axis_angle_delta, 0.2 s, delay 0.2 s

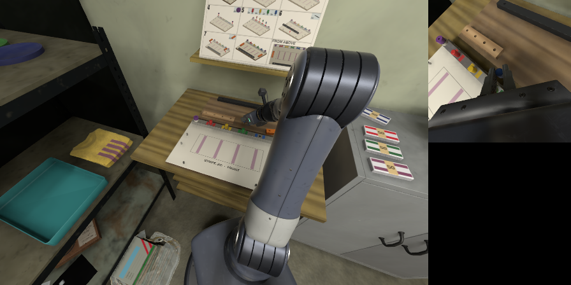R 538 -173 89, 68 20 -70, 29 -96 1, 15. Base. Camera 15 131 601, 63 -18 -76, -28 -96 0

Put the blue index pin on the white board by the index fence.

position: -7.3 -4.4 -0.4; rotation: 0.14 0.19 -0.97 2.2; gripper: 0.0
